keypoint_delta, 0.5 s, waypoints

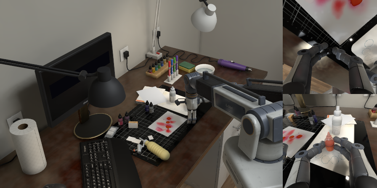R 215 1065 1561, -89 39 25, 26 -1 96, 18, tips 0 -18 145, 12 16 146, -12 17 146. L 209 1089 1415, 0 100 0, -5 0 100, 10, tips 0 14 145, 12 -13 146, -12 -13 146. Camera 1113, -2 54 84, 100 4 0

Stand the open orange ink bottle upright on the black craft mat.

R500504500503499514496499485t500520492i500484493m500484493 L500502500501500490500500509t500493498i500506498m500506498
